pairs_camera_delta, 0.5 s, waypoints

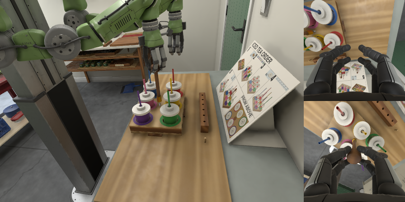R 15 -140 694, 13 82 55, 48 44 -76, 12, tips 19 -14 146, 18 14 146, -18 16 146, -18 -17 146. L 126 -254 852, 13 83 55, 37 -55 75, 18, tips 18 17 147, 18 -17 147, -18 -17 147, -18 18 147. Base. Camera 524, -12 -82 -55

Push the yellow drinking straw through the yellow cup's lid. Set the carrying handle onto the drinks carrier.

R: position x=+1 y=+4 z=+7 rotation rx=+0.2 ry=+0.0 rz=-0.1 grip=-12 thumb thumb_x=+0 thumb_y=+7 thumb_z=-2 index index_x=+1 index_y=-12 index_z=-4 middle middle_x=+1 middle_y=-14 middle_z=-5 ring ring_x=+1 ring_y=+15 ring_z=-6 | L: position x=+0 y=+0 z=+0 grip=+1 thumb thumb_x=+0 thumb_y=+1 thumb_z=+0 index index_x=+0 index_y=+0 index_z=+0 middle middle_x=+0 middle_y=-1 middle_z=+0 ring ring_x=+0 ring_y=+0 ring_z=+0 | base forward=+0 left=+0 turn_left=+0.0
